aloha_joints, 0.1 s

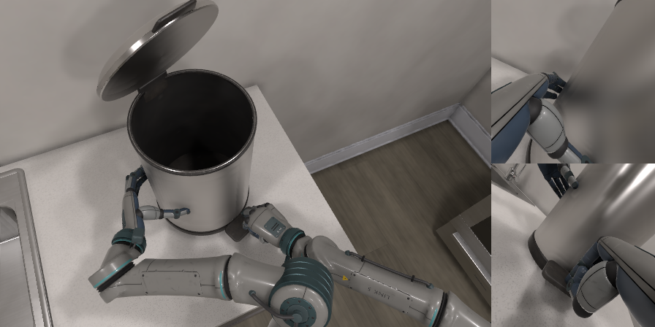R joints 121 -9 72 84 67 16 -127, 425 364 961, 16 45 -88, 29 83 48, 0, tips 21 45 80, 18 46 118, 6 36 86, -9 31 78, -19 32 71. L joints 139 -4 -89 122 -95 105 113, 392 550 1084, 86 -38 -35, -40 -92 0, 93, tips 15 24 115, 21 -120 108, 4 -120 113, -12 -115 113, -29 -111 92. Torso joints 668. Camera 126 283 1829, 46 15 -87, 38 -92 4
[2.427, -0.077, -1.547, 2.128, -1.650, 1.828, 1.977, 1.00, 0.015, 0.024, 0.115, 0.021, -0.120, 0.108, 0.004, -0.120, 0.113, -0.012, -0.115, 0.113, -0.029, -0.111, 0.092, 2.115, -0.153, 1.262, 1.473, 1.172, 0.285, -2.216, 0.00, 0.021, 0.045, 0.080, 0.018, 0.046, 0.118, 0.006, 0.036, 0.086, -0.009, 0.031, 0.078, -0.019, 0.032, 0.071, 0.668]

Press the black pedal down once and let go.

[2.420, -0.081, -1.543, 2.128, -1.641, 1.823, 1.983, 1.00, 0.016, 0.021, 0.116, 0.021, -0.118, 0.109, 0.004, -0.120, 0.113, -0.013, -0.116, 0.114, -0.029, -0.111, 0.092, 2.197, -0.133, 1.263, 1.482, 1.385, 0.272, -2.355, 0.00, 0.021, 0.045, 0.080, 0.018, 0.047, 0.119, 0.006, 0.036, 0.086, -0.009, 0.031, 0.079, -0.020, 0.032, 0.071, 0.668]
